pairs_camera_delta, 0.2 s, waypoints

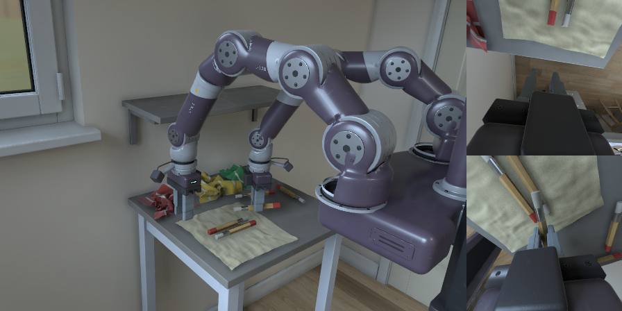R 74 155 1217, -4 94 35, -27 -35 90, 16. L -134 154 1065, -4 94 34, 62 29 -73, 31. Base. Camera 1407, 5 -94 -35

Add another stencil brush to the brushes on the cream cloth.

R: position x=-35 y=+13 z=-20 rotation rx=+0.6 ry=-14.9 rz=-5.3 grip=-6 | L: position x=+0 y=+0 z=+0 rotation rx=+0.2 ry=-0.2 rz=+0.6 | base forward=+0 left=+0 turn_left=+0.0
